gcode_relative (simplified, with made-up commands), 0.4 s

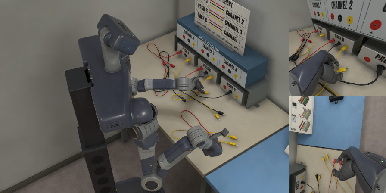R 423 -210 1028, 52 73 -43, 18 -59 -78, 13, tips 16 27 124, 15 67 125, 7 43 74, -10 40 66, -22 39 59. L 559 259 890, 57 -13 -81, -22 -98 0, 13, tips 15 -27 124, 15 -67 125, 6 -43 74, -10 -40 66, -21 -39 60. Base. Camera -100 -1095 2266, 16 71 -69, 96 -28 -6

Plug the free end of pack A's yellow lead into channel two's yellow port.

T1 G91 G1 X0.0 Y0.0 Z0.0 A0.0 B0.0 C0.0 S13.1
T2 G91 G1 X12.5 Y1.6 Z-21.0 A0.0 B0.1 C-3.4 S13.3
